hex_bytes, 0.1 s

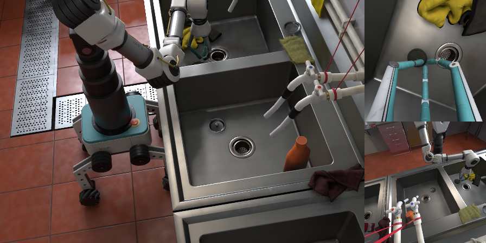R -23 1384 1356, 2 100 1, 99 -2 14, 9, tips 0 -11 200, 10 6 200, -9 5 200. Base. Camera 1441, -7 81 59, 100 8 0

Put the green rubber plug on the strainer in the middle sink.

7E07CF833800800800F19800800800800800800800800800800800800
